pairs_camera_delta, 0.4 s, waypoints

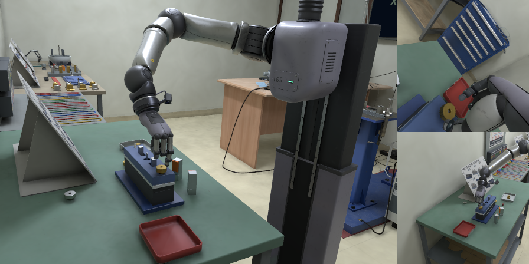R -89 64 778, -5 95 31, 58 28 -77, 24, tips 13 14 104, 13 64 106, 6 36 62, -8 34 55. Base. Camera 436, 5 -95 -31

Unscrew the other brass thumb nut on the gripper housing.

position x=-2 y=+22 z=+7 rotation rx=+0.0 ry=-0.1 rz=+0.0 grip=+1 thumb thumb_x=+0 thumb_y=-1 thumb_z=+0 index index_x=+0 index_y=+1 index_z=+0 middle middle_x=+0 middle_y=+0 middle_z=+0 ring ring_x=+0 ring_y=+0 ring_z=-1
